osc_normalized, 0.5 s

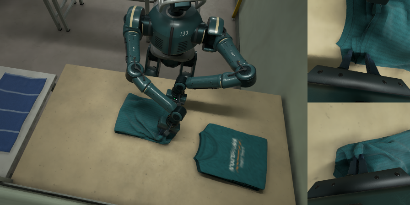R 545 36 834, 26 -34 -90, -8 -94 33, 5. L 376 66 855, 19 -12 -97, -6 -99 12, 39. Base. Camera 939 66 1934, -47 -9 -88, -20 98 1

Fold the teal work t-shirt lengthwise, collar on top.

[0.000, 0.000, 0.000, 0.000, 0.000, 0.000, 0.87, -0.022, -0.089, -0.060, 0.210, 0.023, 0.034, 0.29, 0.000, 0.000, 0.000]
